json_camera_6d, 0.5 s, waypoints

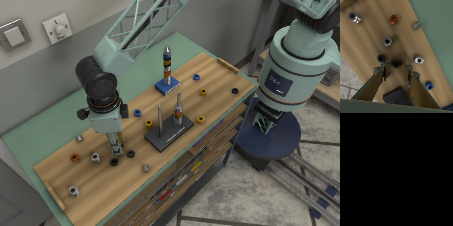R -187 110 938, 0 60 80, -9 -80 59, 42. Camera 858, 0 -60 -80
{"arm": {"position": [-0.187, 0.110, 0.938], "rotation": [-0.995, 0.079, -0.053, -0.095, -0.798, 0.595], "gripper": 0.042}}

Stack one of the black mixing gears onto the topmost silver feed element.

{"arm": {"position": [-0.187, 0.114, 0.944], "rotation": [-0.996, 0.076, -0.054, -0.093, -0.797, 0.596], "gripper": 0.022}}
